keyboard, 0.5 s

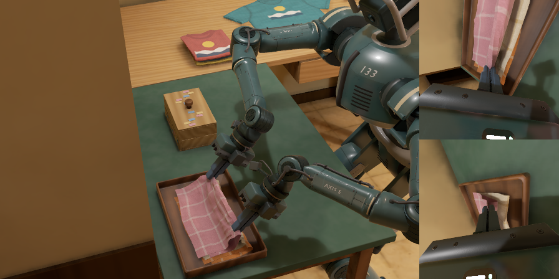R -24 1002 1069, -62 76 -19, 73 65 23, 2. L 41 1002 880, -63 76 -18, 73 65 22, 2. Base. Camera 1062, -2 63 77, 100 3 0

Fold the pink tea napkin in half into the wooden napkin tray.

R> d16 r4 w5 x2 L> d14 r5 w4 x2
